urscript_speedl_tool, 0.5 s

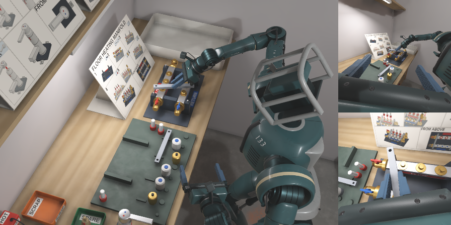R 79 1306 1367, -68 73 -7, -10 0 100, 18. L 147 1128 786, -19 7 98, 98 12 18, 110. Base. Camera 2241, 3 74 67, 100 -4 0

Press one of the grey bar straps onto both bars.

speedl(in_tool([-0.054, 0.218, -0.054, -0.35, -0.01, 0.36]), a=5) # right
rq_move(255) # right
speedl(in_tool([0.000, 0.000, 0.000, 0.00, 0.00, 0.00]), a=5) # left
rq_move(0) # left
set_base([0.000, 0.000, 0.000])
